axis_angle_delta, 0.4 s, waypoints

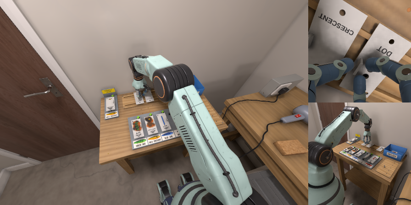R 624 124 28, 0 0 -100, 1 100 0, 19, tips 0 -18 147, 15 9 146, -15 9 146. Base. Head -16 50. Camera 49 189 621, 62 -18 -77, -28 -96 0

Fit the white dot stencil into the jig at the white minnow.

position: 0.0 0.0 -0.2; rotation: 0.21 -0.98 -0.02 0.1; gripper: 1.1; thumb: 0.0 0.5 0.0; index: -0.4 -0.2 0.0; middle: 0.4 -0.2 0.0
base: 0.0 0.0 0.0
head: -0.1 -0.1
